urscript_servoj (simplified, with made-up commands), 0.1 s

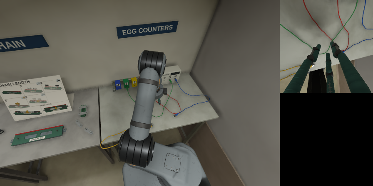R joints -57 83 50 108 125 -11 -5, 532 -106 140, 20 -26 -94, 57 -75 33, 42. Torso joints 934. Base. Camera 15 152 912, 61 -14 -78, -23 -97 0
servoj([-0.9970, 1.4540, 0.8680, 1.8771, 2.1881, -0.2004, -0.0815])
rq_move(172)
set_torso([0.934])
set_base([0.000, 0.000, 0.0000])

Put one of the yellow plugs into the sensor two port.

servoj([-1.3945, 1.7431, 0.9667, 1.7286, 2.1306, -0.3426, 0.2645])
